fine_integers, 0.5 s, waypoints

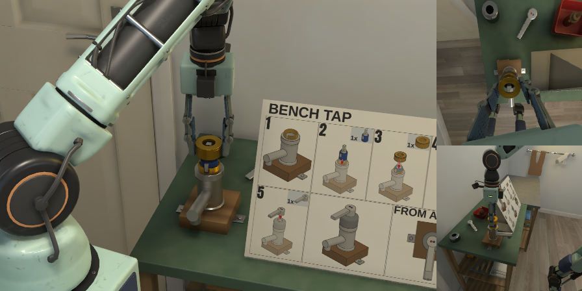R 551 2 175, 0 1 -100, 34 -94 -1, 51. Base. Camera -501 -497 918, 77 35 -54, 40 -91 -2
55112,215,17488,-30830,-5329,-46,5083,0,0,0

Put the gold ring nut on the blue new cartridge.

55112,215,17288,-30840,-5283,-70,4113,9,-7,-1
